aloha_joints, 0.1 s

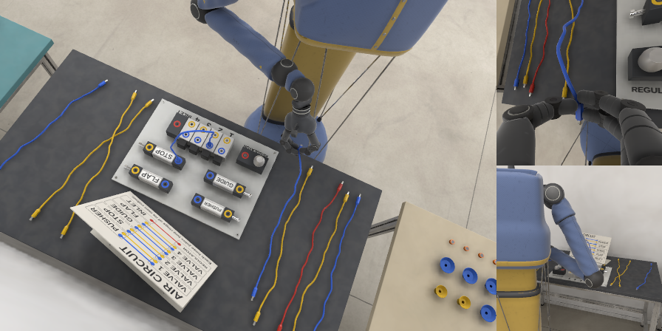R joints -22 30 -35 140 8 -78 150, 401 -95 96, 45 18 -87, -31 -89 -34, 2, tips 0 -14 157, 15 5 161, -15 15 161. Torso joints 921. Base. Camera 882 -366 1251, -33 7 -94, -8 99 10
[-0.380, 0.516, -0.604, 2.439, 0.146, -1.359, 2.618, 0.01, 0.000, -0.014, 0.157, 0.015, 0.005, 0.161, -0.015, 0.015, 0.161, 0.921, 0.000, 0.000, 0.000]

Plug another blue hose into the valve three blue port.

[-0.309, 0.639, -0.753, 2.447, 0.329, -1.306, 2.603, 0.00, 0.000, 0.002, 0.147, 0.015, -0.010, 0.151, -0.015, -0.001, 0.152, 0.921, 0.000, 0.000, 0.000]
